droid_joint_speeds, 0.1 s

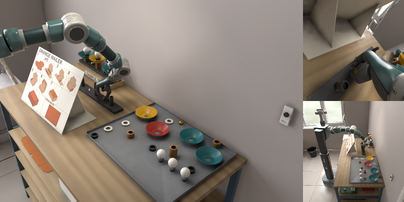R joints 21 103 -97 62 14 67 40, 154 -643 36, 0 1 -100, 73 68 1, 6, tips 10 36 123, 22 48 121, 7 66 126, -10 43 56, -22 42 51. Torso joints 788. Base. Camera -1071 -281 787, 76 -40 -52, -45 -89 3

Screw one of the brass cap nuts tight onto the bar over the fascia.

[0.00, -0.01, 0.00, -0.01, 0.00, 0.01, 0.00, 1.00, 0.004, -0.028, 0.020, 0.001, 0.017, 0.000, 0.005, 0.018, 0.003, 0.000, 0.000, 0.000, 0.000, 0.000, 0.000, 0.000, 0.000, 0.000, 0.00]
